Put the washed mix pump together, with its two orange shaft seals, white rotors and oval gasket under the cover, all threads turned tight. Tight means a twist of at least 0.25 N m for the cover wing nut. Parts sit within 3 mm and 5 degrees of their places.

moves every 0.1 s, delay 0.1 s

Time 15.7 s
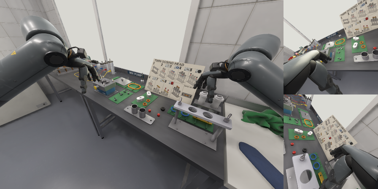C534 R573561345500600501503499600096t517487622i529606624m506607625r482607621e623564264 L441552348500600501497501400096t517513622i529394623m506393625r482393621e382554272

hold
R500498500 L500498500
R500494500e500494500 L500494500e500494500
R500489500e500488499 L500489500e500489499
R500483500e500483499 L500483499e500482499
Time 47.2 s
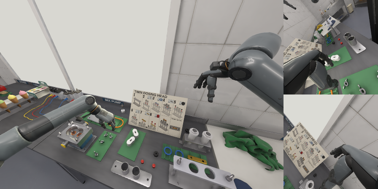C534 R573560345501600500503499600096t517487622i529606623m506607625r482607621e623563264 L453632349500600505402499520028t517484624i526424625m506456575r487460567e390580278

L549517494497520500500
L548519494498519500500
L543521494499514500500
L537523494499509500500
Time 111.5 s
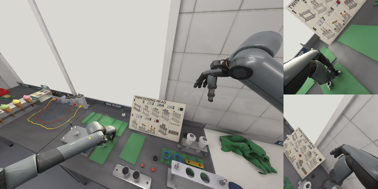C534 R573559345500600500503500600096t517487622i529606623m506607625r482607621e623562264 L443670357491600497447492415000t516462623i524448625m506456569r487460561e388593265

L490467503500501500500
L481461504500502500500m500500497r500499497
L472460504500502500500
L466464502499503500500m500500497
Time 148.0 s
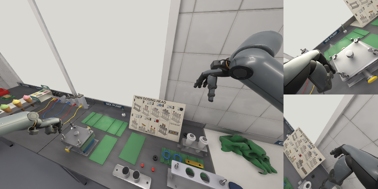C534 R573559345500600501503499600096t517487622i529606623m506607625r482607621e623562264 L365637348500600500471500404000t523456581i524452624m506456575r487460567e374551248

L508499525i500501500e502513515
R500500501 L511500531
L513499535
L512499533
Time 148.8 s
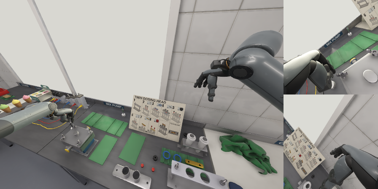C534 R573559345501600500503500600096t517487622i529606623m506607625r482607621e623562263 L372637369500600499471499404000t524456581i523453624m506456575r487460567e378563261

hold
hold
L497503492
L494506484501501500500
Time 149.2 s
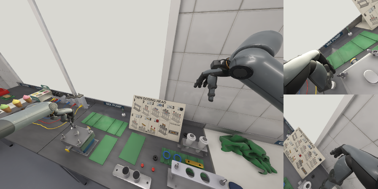C534 R573559345500600500503499600096t517487622i529606623m506607625r482607621e623562264 L372637368500600500471500404000t524456581i523453624m506456575r487460567e378564262

L494508484
L496510488
L498513495
L500514500
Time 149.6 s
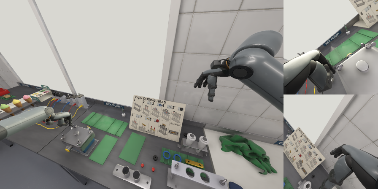C534 R573559345500600501503499600096t517487622i529606623m506607625r482607621e623562264 L369641363500600501470501405000t524456581i523453624m506456575r487460567e376562258

L502510510
L505503517
L512500516
L519500511
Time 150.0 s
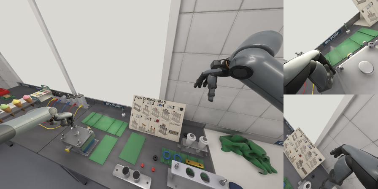C534 R573559345501600501503499600096t517487622i529606623m506607625r482607621e623562264 L372644368500600500470500405000t524456581i523456623m506456575r487460567e378567262

L522500501i500496501
L521500490
L514500481i500496502
L503501476i500495502
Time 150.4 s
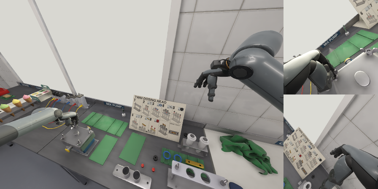C534 R573559345501600500503500600096t517487622i529606623m506607625r482607621e623562263 L379644366500600501470501405000t524456581i524450624m506456575r487460567e378565260

L490500479i500503499
L480501487
L476501500i499509497e501503504
R498500501 L476501510i499510497e504507512
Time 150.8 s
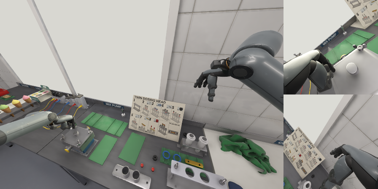C533 R573559345500600501503499600096t517487622i529606623m506607625r482607621e623562264 L374644360500600501470501405000t524456581i524448625m506456575r487460567e375562255

R497500502 L487501519i500503499e506513518
L499500523i500502499
R500501500 L512501519
R502500500 L521500512
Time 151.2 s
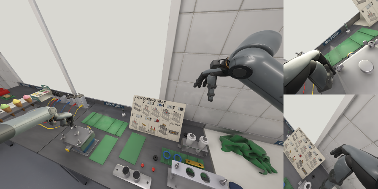C534 R573559345501600501503499600096t517487622i529606623m506607625r482607621e623562264 L370644367500600500470500405000t524456581i523458621m506456575r487460567e378566261

L524500501i500497502
R502500499 L524500490i500496502
R503500498 L514500480
L507501476i500497501
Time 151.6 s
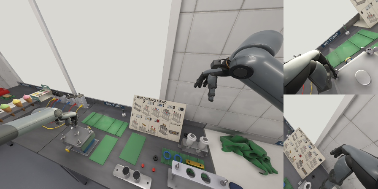C534 R573559345501600500503500600096t517487622i529606623m506607625r482607621e624562263 L379644365500600501470501405000t524456581i524452624m506456575r487460567e377564259

L491500479i500499500
R499499500 L480500486
L476501499i500505498
R497500501 L477501509i500504498
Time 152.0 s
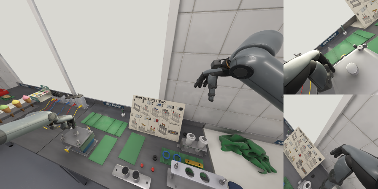C534 R573559345500600501503499600096t517487622i529606623m506607625r482607621e622562264 L373644360500600501470501405000t524456581i524448625m506456575r487460567e375561256

L486501517i500504498
L496501522i500501500
L510501520i500495502
L520501514i500497502
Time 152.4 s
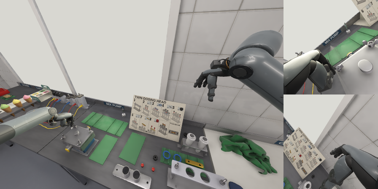C533 R573559345501600501503499600096t517487622i529606623m506607625r482607621e623562264 L370644367500600500470500405000t524456581i523457621m506456575r487460567e378567261

L524501502i500499501
R502500499 L523500491
L515500481i500501499e494483486
L507501477
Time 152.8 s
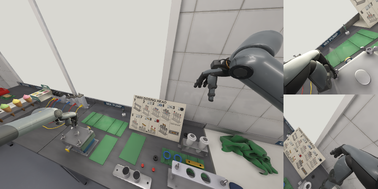C534 R573559345501600500503500600096t517487622i529606623m506607625r482607621e624562263 L378644366500600501470501405000t523456581i523454623m506456575r487460567e378566260

L491501479
R500500499 L481501485i500502499
L475500498
R496499501 L476501509i500502499
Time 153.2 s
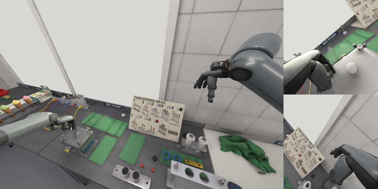C534 R573560345500600501503499600096t517487622i529606623m506607625r482607621e623562263 L374646360500600501470501405000t524456581i523454623m506456575r487460567e375562256

L486501518i499507497
L499500522i500503499
R501501501 L512500519i500503499
L520500513
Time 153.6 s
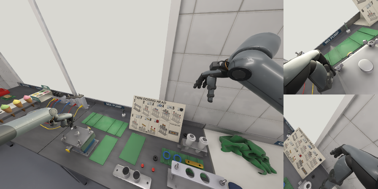C534 R573560345501600501503499600096t517487622i529606623m506607625r482607621e623562263 L370646367500600500470500405000t524456581i523461620m506456575r487460567e378568261

R502500500 L524501501
L523501490
R502500499 L515501482i500499500
L509502477i500499500
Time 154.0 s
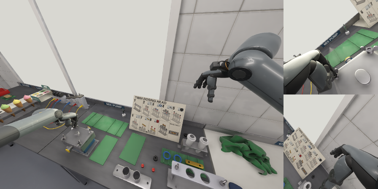C534 R573560345501600500503500600096t517487622i529606623m506607625r482607621e624562263 L377646366499600501470501405000t523457581i523462620m506456575r487460567e378566261

L500502478
L493504481i500504498
L484499496i500499501
R499499499 L480499508i500495503
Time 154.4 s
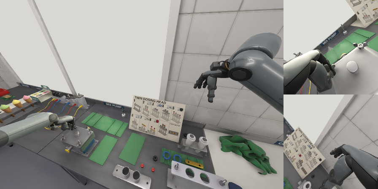C533 R573560345500600501503499600096t517487622i529606623m506607625r482607621e622562264 L372646360500600501470501405000t524456581i523459621m506456575r487460567e375564257

L488502518i500495503
L497501520
R500500502 L501491513
R502500500 L503481505i500498501e499489502
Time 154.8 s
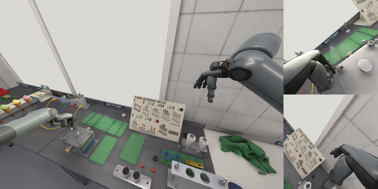C534 R573560345501600500503500600096t517487622i529606623m506607625r482607621e624562263 L370646366500600500470500405000t523456581i523454623m506456575r487460567e378568261

L507478501
R501500498 L511483498
L517491496i500501500
L524497494
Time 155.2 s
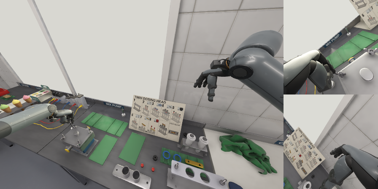C534 R573559345500600501503499600096t517487622i529606623m506607625r482607621e623562264 L373637366500600501470500405000t524456581i524452624m506456575r487460567e377562260

L537500491
R501500500 L547500488
L551499487
L549499487
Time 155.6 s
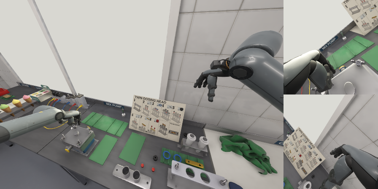C534 R573559345501600500503500600096t517487622i529606623m506607625r482607621e623562263 L390637362500600500470500405000t523456581i524452624m506456575r487460567e376557256

L538500491
L525501494
L512500497
L504500499
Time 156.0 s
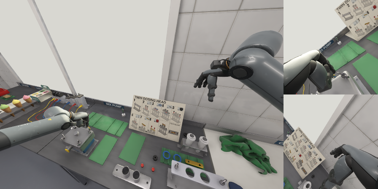C534 R573559345500600500503500600096t517487622i529606623m506607625r482607621e623562264 L405637359500600500470500405000t523456581i524452624m506456575r487460567e375556254

hold
hold
L495504495
L491508490
L492510490
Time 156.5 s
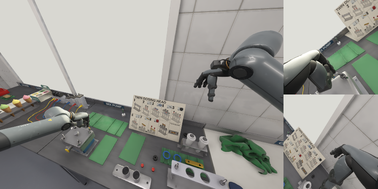C534 R573559345500600500503500600096t517487622i529606623m506607625r482607621e623562263 L404637358500600500470500405000t523456581i524452624m506456575r487460567e375556254

L495511493
L497512497
L500513501
L506509508
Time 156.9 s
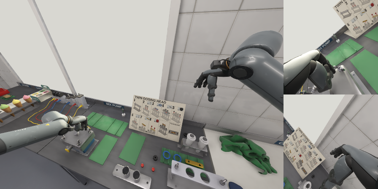C534 R573559345500600501503499600096t517487622i529606623m506607625r482607621e623562264 L402642355500600500470500405000t523456581i524452624m506456575r487460567e375556253

L513503513
L519500509
L523500501
L520500489
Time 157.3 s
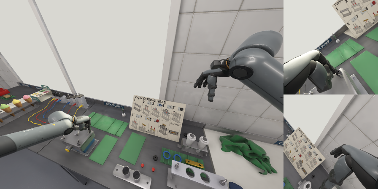C534 R573559345501600501503499600096t517487622i529606623m506607625r482607621e623562264 L406644358500600500470500405000t523456581i523454624m506456575r487460567e376561256

L513500480
L500499476
L489499479
L480500488
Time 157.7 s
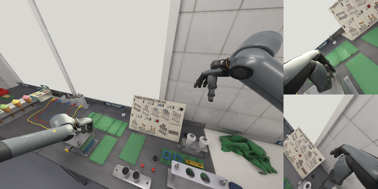C534 R573559345500600500503500600096t517487622i529606623m506607625r482607621e623562263 L410644352500600500470500405000t523456581i524450625m506456575r487460567e375559251

L476501499i500504499
L479501511
L487501519i500503499
L500501522
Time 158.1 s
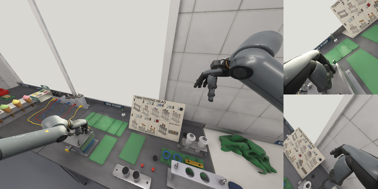C533 R573559345500600501503499600096t517487622i529606623m506607625r482607621e623562264 L403645351500600500470501405000t524456581i523454623m506456575r487460567e374556251

L511501521e504513516
L519500512i500498501
L523500501
L520500488i500498501
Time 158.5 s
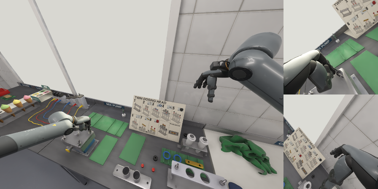C534 R573560345501600501503499600096t517487622i529606623m506607625r482607621e623562263 L406646359500600500470500405000t523456581i523455623m506456575r487460567e376561256

L514500480
L501500476
L489500479
L481500488i500504499
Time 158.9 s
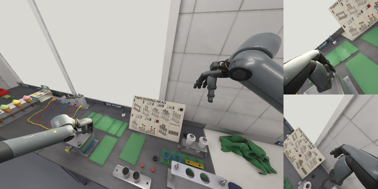C534 R573560345500600500503500600096t517487622i529606623m506607625r482607621e623562263 L411646352500600501470500405000t524456581i524450625m506456575r487460567e375559252

L477500498
L479500511i500505498
R499500501 L485500519
L498501521
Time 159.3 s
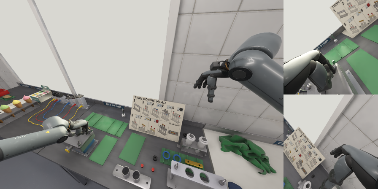C533 R573560345500600501503499600096t517487622i529606623m506607625r482607621e623562264 L402646353500600500470501405000t524456581i523456622m506456575r487460567e375558253

L510501520
L519501512i500496502
L523500502
L521500490i500496502
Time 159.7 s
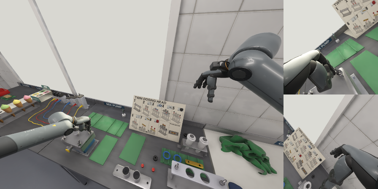C534 R573560345501600501503499600096t517487622i529606623m506607625r482607621e623562263 L406646358500600500470500405000t524456581i523457622m506456575r487460567e376562256

R502500499 L515500480
L503500477
R500499498 L490500478
L480500487
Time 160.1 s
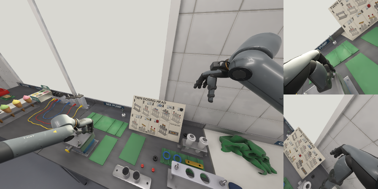C534 R573560345500600500503500600096t517487622i529606623m506607625r482607621e623562263 L411646352500600501470500405000t524456581i524450625m506456575r487460567e375560252

L476501498i500504499
L479501510i500505498
L485500518
L498501522i500502499
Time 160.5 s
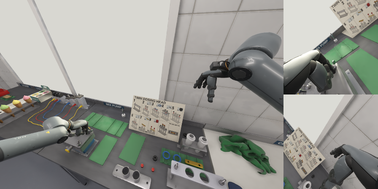C533 R573560345500600501503499600096t517487622i529606623m506607625r482607621e623562264 L402646352500600500470500405000t524456581i523456622m506456575r487460567e375558253

L510501521i500501500
L519501512i500498501
L523500502
L521500490i500497501
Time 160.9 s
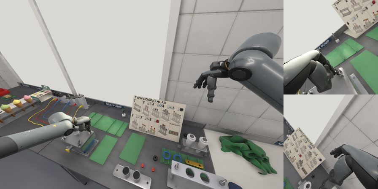C534 R573560345501600501503499600096t517487622i529606623m506607625r482607621e623562263 L406646358500600500470500405000t523457581i523456623m506456575r487460567e376562256

R502500499 L516500481i500498501
L503500477i500498501
L490500478
R499499499 L481500486i500503499
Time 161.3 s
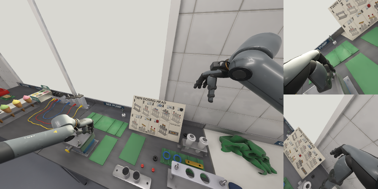C534 R573560345500600500503500600096t517487622i529606623m506607625r482607621e623562263 L411646352500600500470500405000t523456581i524450625m506456575r487460567e375560252

L477501497
L478501510i500505498
R498500501 L484501518499499500500i500504499
L497500521i500502499
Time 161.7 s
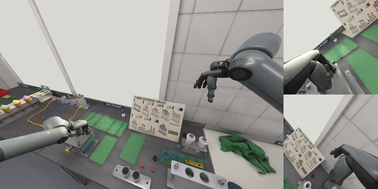C533 R573560345500600501503499600096t517487622i529606623m506607625r482607621e623562264 L402646352500600500470500405000t523456581i523454623m506456575r487460567e375558253

R500500501 L509498519
L510490512i500499500
L505481505
L501479498i500498501
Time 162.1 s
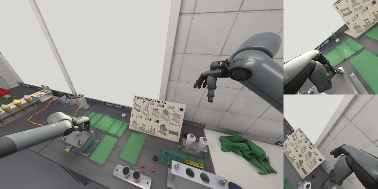C534 R573560345501600500503499600096t517487622i529606623m506607625r482607621e623562263 L404645358501600499470500404000t523456581i523458621m506456575r487460567e376561255

R501500499 L498484491i500499501
L495491483
L492496475
L489499466i500499500
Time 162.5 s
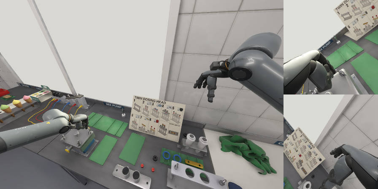C534 R573560345500600500503500600096t517487622i529606623m506607625r482607621e623562263 L403638354500600500470500404000t524456581i523454623m506456575r487460567e375554252

L488499461
L490499465
L494499475i500499500
L497500487
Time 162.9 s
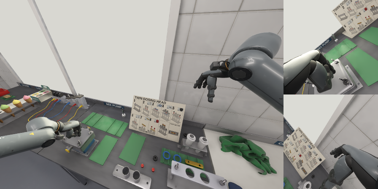C534 R573560345500600500503500600096t517487622i529606623m506607625r482607621e623562263 L399638340500600500471500404000t523456581i523453624m506456575r487460567e376541243

hold
hold
hold
L498501499500497500500
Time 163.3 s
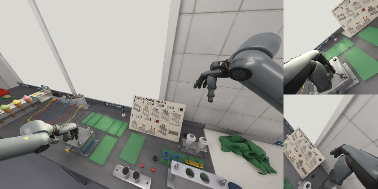C534 R573560345500600500503500600096t517487622i529606623m506607625r482607621e623562263 L398638336500600500471500404000t523456581i523453624m506456575r487460567e377538242

L498501498500493501500
L497502496500488501500
L497503494500485500500
L497504494501483500500
